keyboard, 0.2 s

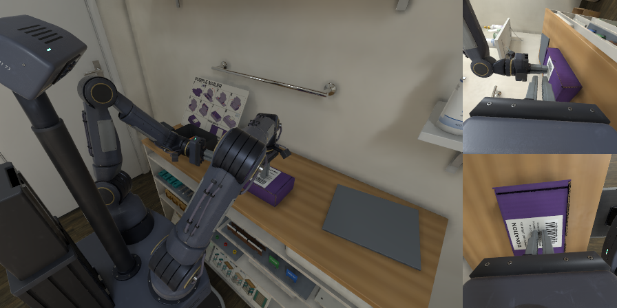R 111 578 676, 3 100 3, -67 4 -74, 8. L -64 524 707, 91 17 -37, -16 99 6, 8. Base. Camera 1433, -2 58 82, 100 3 0

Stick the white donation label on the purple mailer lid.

R> a3 f6 s3
